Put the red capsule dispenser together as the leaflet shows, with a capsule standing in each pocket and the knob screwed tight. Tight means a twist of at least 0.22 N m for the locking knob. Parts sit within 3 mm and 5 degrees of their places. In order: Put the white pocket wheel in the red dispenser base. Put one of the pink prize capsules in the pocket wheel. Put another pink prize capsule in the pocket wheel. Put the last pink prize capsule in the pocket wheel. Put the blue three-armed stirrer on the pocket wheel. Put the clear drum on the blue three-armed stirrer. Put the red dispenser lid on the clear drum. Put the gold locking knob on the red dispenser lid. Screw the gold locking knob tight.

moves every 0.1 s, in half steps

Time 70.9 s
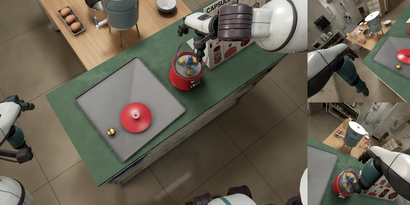C569 R540672371502600498459502591101t522500654i534621655m509622655e664636353 L419659287500600500522500402119t521514652i530370654m506370654e442690193

R424540459500498500500t499509500i500490500m500489500e432508501
R421544453500496500500t500510500i500490500m500489500e429510499
R424546448502492501500t500510500i500489500m500489500e432516498
R428548446501490503500t500509500i500490500m500489500e437518497
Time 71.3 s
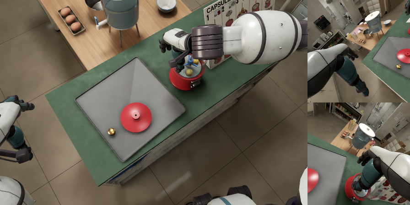C569 R523681361502600499456502590075t521512654i534607655m509608655e648639353 L418659287500600500522500402119t521514652i530370654m506370654e442690193

R432550443501488503500t500508500i500489500m500489500
R434554440501488503500t500497500i500500499m500499500
R439556436501488503500t501504499i500497499m500497499
R442556435501488503500t500498500i500498500m500498500
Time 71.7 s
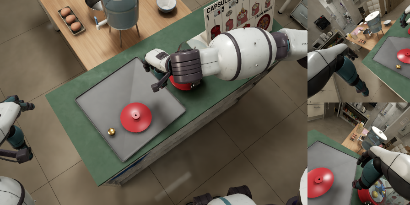C569 R509692348501600499448501585064t521516654i534601654m509600654e635645352 L418659287500600500522500402119t521514652i530370654m506370654e442690193

R447558434502488501500t500503500i500495501m500495500e446526491
R450558434502490501500t499500500i500500501m500499500e450522489
R454562432501492503500t501512499i500495500m500496499e448526488
R457566434t500501500i500498500m500499500e447534486
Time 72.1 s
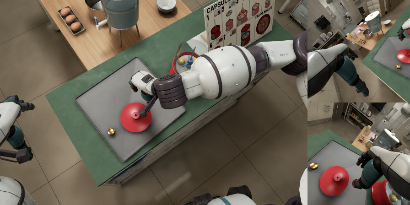C569 R498705334500600500442500581056t521520653i534597655m509596654e623650349 L418659287500600500522500402119t521514652i530370654m506370654e442690193

R465564441t500500499e449534486
R473562451500498500500t499498500i500500499m500500501e458532487
R483554467m500499500e472528491
R491540485e488522497
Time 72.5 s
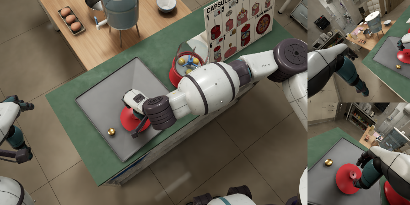C569 R491718323501600500441500581053t521521653i534594654m509595655e614657347 L418659287500600500522500402119t521514652i530370654m506370654e442690193

R499526494e496514499
Ri500500501
hold
hold
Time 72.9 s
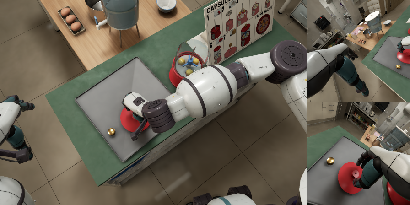C569 R491722322500600500441500581053t521522653i534595655m509595654e613658346 L418659287500600500522500402119t521514652i530370654m506370654e442690193

R500514500499500502500t500503500i500497500m500497500e501532503
R500528500t500507500i500494500m500493500e504558505
R500534500t500510500i500491500m500491500e499550502
R500528500t500511500i500490500m500490500
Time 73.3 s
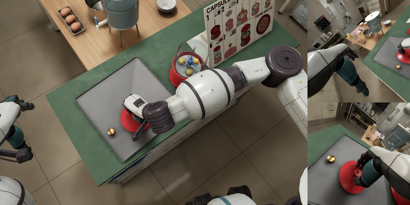C569 R491727323500600499441500581037t521530653i534587655m509587654e613667347 L418659287500600500522500402119t521513652i530370654m506370654e442690193

R499520497t500509500i500494500m500495500
R499512497t500503500i500494500m500495500
Rt500499500i500499500m501500500
Rt501504499i500496499m500497499
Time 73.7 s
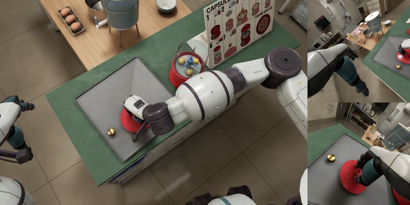C569 R491728322499600500441499581028t521534653i534583655m509582654e613668347 L419659287500600500522500402119t521514652i530370654m506370654e442690193

R500508500t501513497i499491498m500493498
Rt502518495i499489497m499491497
hold
R500506500t502515496
R500504500t501513497i499494499m500494498
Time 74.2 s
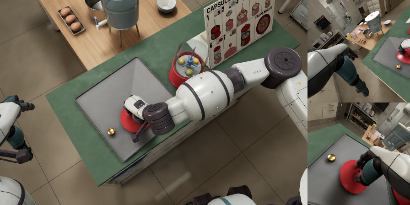C569 R491728322499600500441500581022t521537653i534579654m509579654e613668347 L418659287500600500522500402119t521514652i530370654m506370654e442690193

R500488500t501512497
R500468500t501511497i499495499m500495499
R506438506t501509498m500496499
R513416513t500507498i499496499m500497499e512454503
